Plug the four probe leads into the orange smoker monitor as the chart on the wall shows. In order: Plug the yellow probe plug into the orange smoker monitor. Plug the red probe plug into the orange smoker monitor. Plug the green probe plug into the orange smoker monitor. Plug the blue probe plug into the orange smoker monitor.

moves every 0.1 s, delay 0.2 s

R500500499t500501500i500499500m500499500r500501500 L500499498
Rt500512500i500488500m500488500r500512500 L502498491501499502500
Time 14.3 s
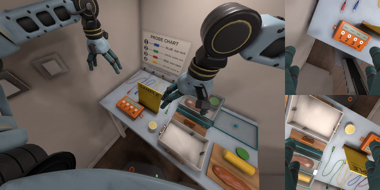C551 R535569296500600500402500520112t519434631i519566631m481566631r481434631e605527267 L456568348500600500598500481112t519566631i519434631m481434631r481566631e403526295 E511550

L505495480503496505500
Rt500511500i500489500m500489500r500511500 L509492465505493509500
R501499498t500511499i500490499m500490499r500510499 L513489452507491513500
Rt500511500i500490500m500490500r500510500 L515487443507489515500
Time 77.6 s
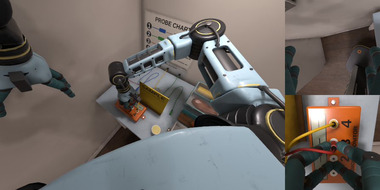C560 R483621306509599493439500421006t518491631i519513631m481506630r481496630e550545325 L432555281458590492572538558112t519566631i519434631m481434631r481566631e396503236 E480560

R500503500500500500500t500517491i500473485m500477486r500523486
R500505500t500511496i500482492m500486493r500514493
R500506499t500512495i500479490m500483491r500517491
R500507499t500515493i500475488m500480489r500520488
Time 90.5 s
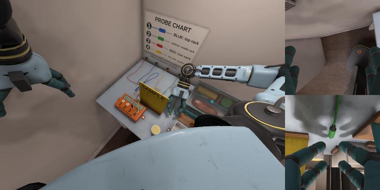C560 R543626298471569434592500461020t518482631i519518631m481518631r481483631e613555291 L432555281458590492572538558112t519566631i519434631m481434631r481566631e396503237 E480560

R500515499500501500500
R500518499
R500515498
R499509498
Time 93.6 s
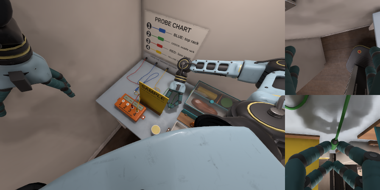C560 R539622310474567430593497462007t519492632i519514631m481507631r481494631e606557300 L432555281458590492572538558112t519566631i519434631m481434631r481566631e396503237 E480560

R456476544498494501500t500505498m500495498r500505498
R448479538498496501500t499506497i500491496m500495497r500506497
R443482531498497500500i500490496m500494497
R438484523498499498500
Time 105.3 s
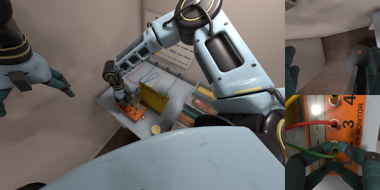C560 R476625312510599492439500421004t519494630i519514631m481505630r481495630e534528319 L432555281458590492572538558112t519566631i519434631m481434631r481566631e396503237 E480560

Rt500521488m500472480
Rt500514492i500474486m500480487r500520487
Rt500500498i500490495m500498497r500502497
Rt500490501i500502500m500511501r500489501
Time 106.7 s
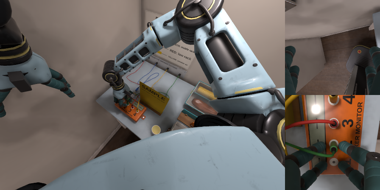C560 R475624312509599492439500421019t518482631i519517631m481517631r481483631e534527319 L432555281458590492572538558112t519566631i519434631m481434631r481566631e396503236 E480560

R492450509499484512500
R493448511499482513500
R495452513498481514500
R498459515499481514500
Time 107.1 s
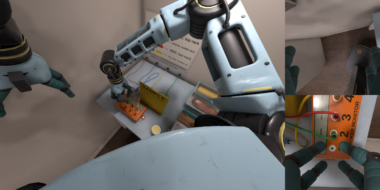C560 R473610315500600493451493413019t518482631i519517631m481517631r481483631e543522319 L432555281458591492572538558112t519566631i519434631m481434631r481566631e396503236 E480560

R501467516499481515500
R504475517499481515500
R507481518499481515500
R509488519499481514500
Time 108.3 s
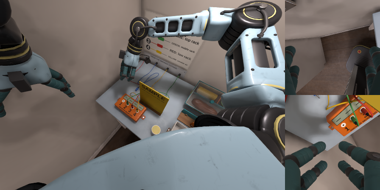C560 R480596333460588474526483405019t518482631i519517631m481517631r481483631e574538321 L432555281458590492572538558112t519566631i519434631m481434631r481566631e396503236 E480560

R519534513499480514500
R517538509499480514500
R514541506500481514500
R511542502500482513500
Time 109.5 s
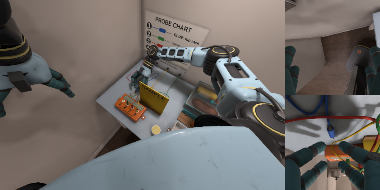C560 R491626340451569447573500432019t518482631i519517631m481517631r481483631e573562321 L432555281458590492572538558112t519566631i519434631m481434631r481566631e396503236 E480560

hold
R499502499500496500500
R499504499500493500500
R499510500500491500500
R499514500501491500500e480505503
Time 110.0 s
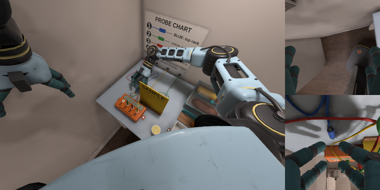C560 R491627340453569445575500434019t518482631i519517631m481517631r481483631e571563322 L432555281458590492572538558112t519566631i519434631m481434631r481566631e396503236 E480560

R499515500501493500500
R499512499
R500507499
hold
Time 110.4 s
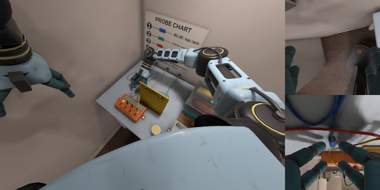C560 R490632340458569442581500441019t518482631i519517631m481517631r481483631e565565322 L432555281458590492572538558112t519566631i519434631m481434631r481566631e396503236 E480560

hold
R500501499500500500500
hold
hold
Rt500505500i500496500m500495500r500505500
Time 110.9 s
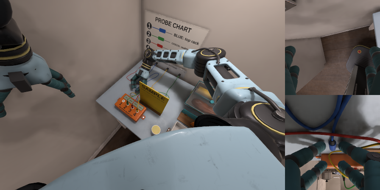C560 R490632340458569442581500441019t518482631i519517631m481517631r481483631e565565323 L432555281458590492572538558112t519566631i519434631m481434631r481566631e396503236 E480560

hold
Rm500495500r500505500
Rt500505500i500495500m500495500r500505500
R500501499t500505500m500495500r500505500
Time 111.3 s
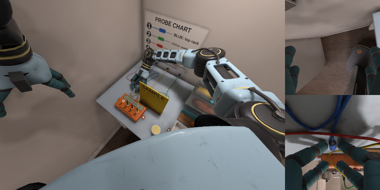C560 R490632340458569442581500441013t518487631i519516631m481513631r481487631e565565323 L432555281458590492572538558112t519566631i519434631m481434631r481566631e396503237 E480560

Rt500505500i500495500m500495500r500505500
Ri500494500m500495500r500505500
Rt500501499i500498499m500499499r500501499
Rt500504498i500493497m500495497r500505497
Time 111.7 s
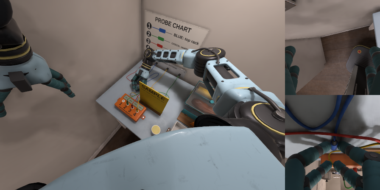C560 R490632340458569442581500441008t518491631i519515632m481508631r481493631e565565323 L432555281458590492572538558112t519566631i519434631m481434631r481566631e396503237 E480560

Rt500505497i500490496m500493496r500507496
Rt500505498
hold
hold
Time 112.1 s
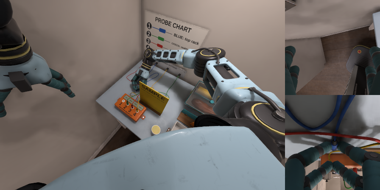C560 R490632340458569441581500441006t518492630i519514631m481506630r481494630e565565323 L432555281458590492572538558112t519566631i519434631m481434631r481566631e396503237 E480560

R500500499
R500498499
R500496499
R500492499t500503499i500492497m500495498r500505498
R500481501499500499500t500502499i500495498m500498499r500503499
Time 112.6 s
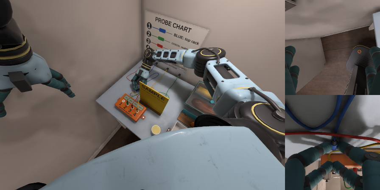C560 R490632340458569442581500441006t518492631i519514631m481506630r481494630e565565322 L432555281458590492572538558112t519566631i519434631m481434631r481566631e396503236 E480560

R499470503498501498500
R495460508498503497500
R490458510499505496500t500503499m500497499
R483462509500506496500
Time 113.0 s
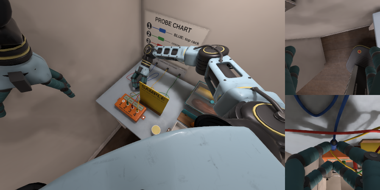C560 R490623341458569441580498440007t518491631i519514631m481507630r481494630e566561323 L432555281458590492572538558112t519566631i519434631m481434631r481566631e396503236 E480560

R478468504500506496500
R471474496500506496500
R465479488500506496500
R460486478499505496500
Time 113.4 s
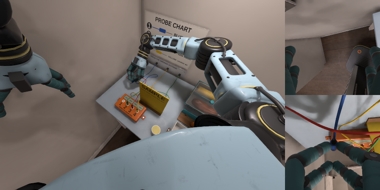C560 R483612344458571444575493435007t518491631i519514631m481507630r481494630e562556324 L432555281458590492572538558112t519566631i519434631m481434631r481566631e396503236 E480560

R458492471496504496500e476494501
R462499466493502497500
R468505466490500497500
R478512470488498497500
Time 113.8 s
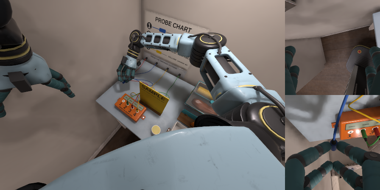C560 R469608335459571443572487432007t518491631i519514631m481507630r481494630e555554325 L432555281458590492572538558112t519566631i519434631m481434631r481566631e396503236 E480560

R488517475487496497500
R498522482487496496500
R505524487487497496500
R508524493488498496500
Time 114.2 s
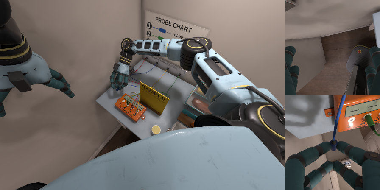C560 R463613326464563432573474437007t518491631i519514631m481507630r481494630e546559324 L432555281458590492572538558112t519566631i519434631m481434631r481566631e396503236 E480560

R508520497491499496500
R506513499
R503506499498500498500
hold
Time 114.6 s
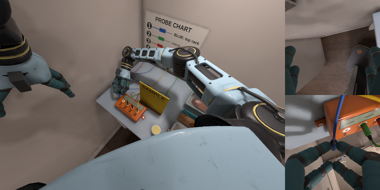C560 R466620325468556424573463442007t518491631i519514631m481507630r481494630e541565322 L432555281458590492572538558112t519566631i519434631m481434631r481566631e396503236 E480560

hold
R501499499
hold
R502502500
R502505500
R502507499
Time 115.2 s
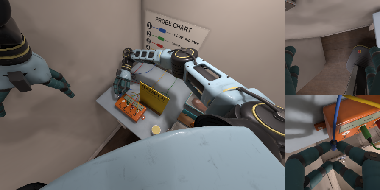C560 R466621325468556423573462442007t518491631i519514631m481507630r481494630e541566322 L432555281458590492572538558112t519566631i519434631m481434631r481566631e396503236 E480560

R502506498
R502505498
R503504498
R502504498
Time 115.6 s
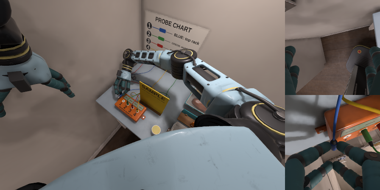C560 R466623325468556423573462443007t518491631i519514631m481507630r481494630e541567322 L432555281458590492572538558112t519566631i519434631m481434631r481566631e396503236 E480560

R503504498i500496499r500503499
R502504498500499500500
Rm500498499
Ri500494498
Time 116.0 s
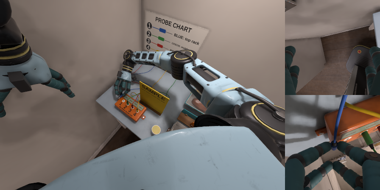C560 R466624325468556423573463442008t518491631i519515631m481507630r481494630e541567322 L432555281458590492572538558112t519566631i519434631m481434631r481566631e396503236 E480560

hold
R501500499
Ri500491497m500495498r500504498
R501499499t501506498i500486495m500490496r500509496
R500498500t501509496i500481492m500486493r500514493
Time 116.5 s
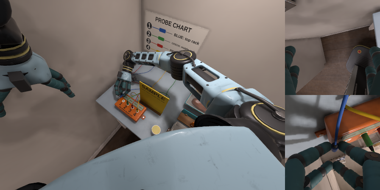C560 R467624324469556423573463443008t518492631i519516632m481507630r481494630e540567322 L432555281458590492572538558112t519566631i519434631m481434631r481566631e396503236 E480560

R499495500t500510496
R498491501500501500500t500508497i500484494m500489495r500511495
R497489500502505498500t500505498i500490496m500494497r500506497
R496489499504509496500t500504498i500492497m500495498r500505498
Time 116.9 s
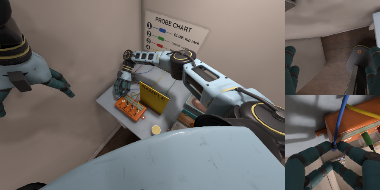C560 R466623325469556423573462443006t519492631i519514631m481506630r481495630e540567322 L432555281458590492572538558112t519566631i519434631m481434631r481566631e396503236 E480560

R495489497505514493500
R494490495505518490500m500495498
R493490494504520488500
R492492493503520487500t500506498i500490496m500493497r500507497
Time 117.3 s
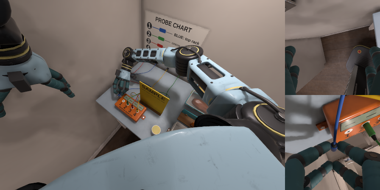C560 R464620324463562431561461431007t519491631i519514631m481506630r481494630e547562324 L432555281458590492572538558112t519566631i519434631m481434631r481566631e396503236 E480560

R493493492501519486500t500507497i500488495m500492496r500509496
R493495491501518485500t500508497i500487495m500490496r500510495
R495496491500517483500t500509496i500485494m500489494r500512494
R495496491501517483500t500510495i500484493m500487493r500513493e492476501
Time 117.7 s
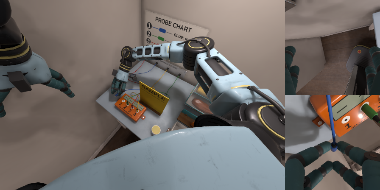C560 R461618322459571442536454419007t519491631i519514631m481506630r481494630e551556325 L432555281458590492572538558112t519566631i519434631m481434631r481566631e396503236 E480560

R496497491501517482500t500511495i500483493r500514493
R497497492501516482500t500510496
R498497492501515481500
R499497492501515481500
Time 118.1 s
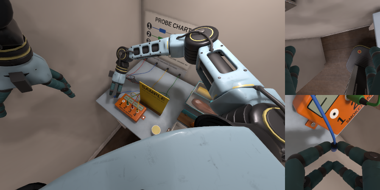C560 R459618320464579451509450414006t519492630i519514631m481506630r481495630e548548325 L432556281458590492572538558112t519566631i519434631m481434631r481566631e396503236 E480560

R499498492502514481500
R500498492502514481500
R502498493503514480500
R503498493503514480500
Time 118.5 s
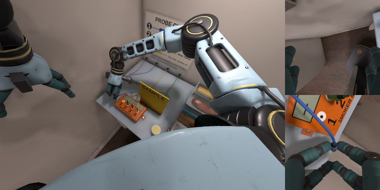C560 R459617317475587457482452414006t519491631i519514631m481506630r481495630e542541324 L432556281458590492572538558112t519566631i519434631m481434631r481566631e396503236 E480560

R504498494503514480500
R505498495503514481500
R507499496503515481500t500509496i501485494m500489495r500511494
R508499497504515481500t500508497i501487495m500491496r500510495
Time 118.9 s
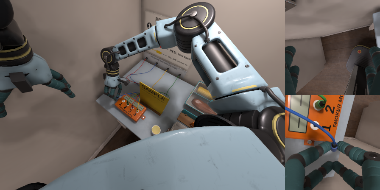C560 R460617316490592463457462418006t519491631i519514631m481506630r481495630e535535321 L432556281458590492572538558112t519566631i519434631m481434631r481566631e396503236 E480560

R509499498503516482500t500506498i501489496m500492497r500508497
R510499499503516483500t500505498i501490496m500494497r500506497
R512500500502517484500t500505498i501492497m500495498r500505498
R513501502501518484500i501492497
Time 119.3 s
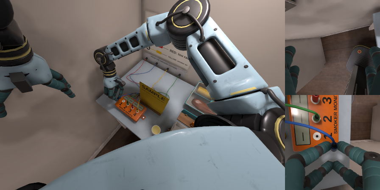C560 R463617315504594467436477427007t519491631i519514631m481506630r481494630e529531318 L432556281458590492572538558112t519566631i519434631m481434631r481566631e396503236 E480560

R513501504499519485500i501492497e495506499
R513502504497520486500i501492497e499511502
R512503505495520488500e502516505
R512505505494519489500e505521507
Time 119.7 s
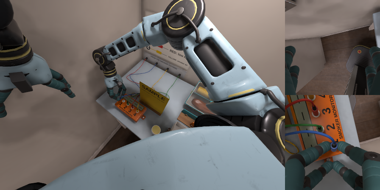C560 R468617316513592464418490444007t519491631i519514631m481506630r481494630e527532317 L432555281458590492572538558112t519566631i519434631m481434631r481566631e396503236 E480560

R510506504493518491500e505522507
R508507503493516493500
R505506501493512495500
R503504500495508497500
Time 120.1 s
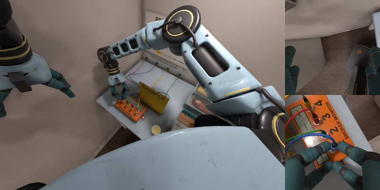C560 R471619318515587454407497464007t519491631i519514631m481506630r481494630e528538319 L432555281458591492572538558112t519566631i519434631m481434631r481566631e396503236 E480560

R502502499497505498500
hold
hold
hold
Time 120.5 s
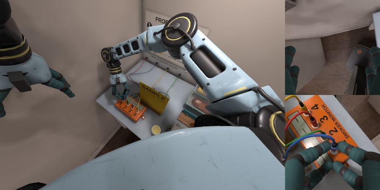C560 R471620318513585448404498472007t519491631i519514631m481506630r481494630e529541320 L432555281458591492572538558112t519566631i519434631m481434631r481566631e396503236 E480560

R501502500500500499500
R500505499i501492497
R500506499500500498500i501492497
R500505499i501492497
R501504499i501492497
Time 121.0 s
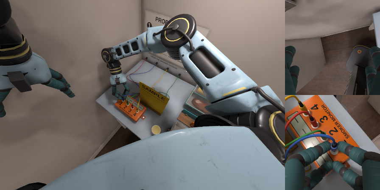C560 R471621318514584448404499472007t519491631i519514631m481506630r481494630e528542320 L432555281458590492572538558112t519566631i519434631m481434631r481566631e396503236 E480560

R502504499i501492497
R502503499i501492497
R501503500i501492497
Ri502491497
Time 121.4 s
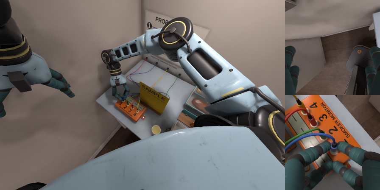C560 R471623318515584448404500472007t519491631i519514631m481506630r481494630e527543320 L432555281458590492572538558112t519566631i519434631m481434631r481566631e396503236 E480560

R501501499i502492497
Rt500506498i502490497m500493497r500507497
Rt500507497i502488496m500492496r500509496
Rt500508497i502487495m500490495r500510495
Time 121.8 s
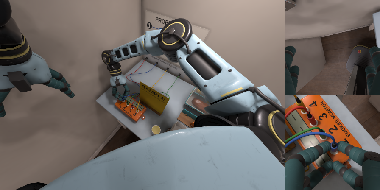C560 R471623318515584448404500472007t519491631i519514631m481506630r481494630e527543320 L432555281458590492572538558112t519566631i519434631m481434631r481566631e396503236 E480560

R501500500501500501500t500509496i502484494m500488494r500512494
R501499500506500502500t500510495i502483492m500486493r500514492
R501497500512500504500i502483492
R502496500516500505500i502483492r500513493
R502496500518500505500t499507497i502488495m500491496r500508496
